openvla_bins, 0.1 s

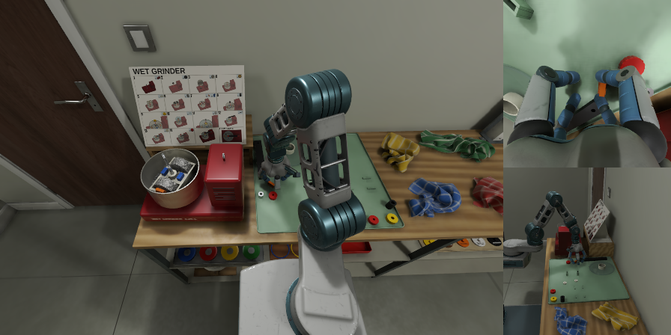R 103 48 908, 9 53 84, -99 10 5, 45, tips 0 -31 157, 33 0 159, 0 33 158, -31 0 157. Base. Camera 774, 0 -62 -79

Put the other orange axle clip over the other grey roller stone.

126 121 120 128 128 128 47 128 128 128 127 128 127 128 127 128 128 128 128 128 128 128
